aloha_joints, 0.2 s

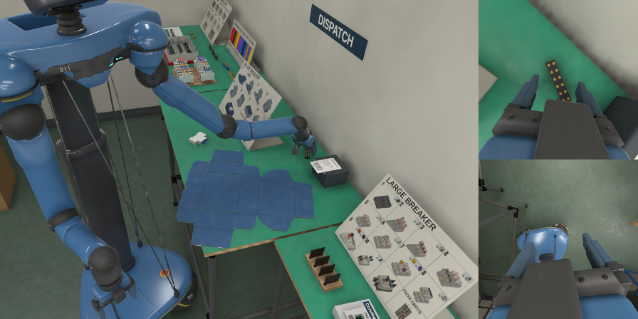R joints 4 1 112 0 -114 -4, 431 -238 21, 0 0 -100, 0 -100 0, 94. L joints 57 39 52 -20 -66 40, 385 817 34, -3 53 -85, 100 5 0, 75. Torso joints 699. Base. Camera 1077 -450 1076, -51 59 -63, 73 68 4
[0.999, 0.682, 0.908, -0.345, -1.148, 0.697, 0.80, 0.065, 0.024, 1.957, 0.000, -1.981, -0.065, 1.00, 0.699, 0.000, 0.000, 0.000]

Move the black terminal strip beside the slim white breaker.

[1.007, 0.713, 0.816, -0.352, -1.086, 0.713, 0.80, 0.065, 0.024, 1.956, 0.000, -1.980, -0.065, 1.00, 0.699, 0.000, 0.000, 0.000]
